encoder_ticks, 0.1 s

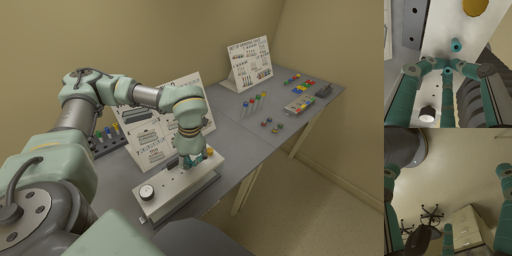R joints 162 67 -127 102 -123 153 -129, 333 -431 441, 0 0 -100, 14 -99 0, 142, tips 0 -84 145, 73 42 146, -72 42 146. L joints 86 58 -88 134 -129 111 -16, 365 248 145, 2 1 -100, 55 -83 0, 9, tips 0 13 146, 12 -6 146, -9 -6 146. Torso joints 420. Base. Head 35 42. Camera 92 47 612, 60 43 -68, 58 -82 0
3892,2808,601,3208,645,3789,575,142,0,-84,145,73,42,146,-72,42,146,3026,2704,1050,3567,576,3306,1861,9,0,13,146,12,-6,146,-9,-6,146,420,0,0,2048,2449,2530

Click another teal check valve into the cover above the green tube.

3892,2807,602,3207,646,3789,575,142,0,-84,145,73,42,145,-72,41,146,3018,2704,1046,3564,571,3300,1861,8,1,-7,134,-14,8,128,14,9,129,420,0,0,2048,2450,2530
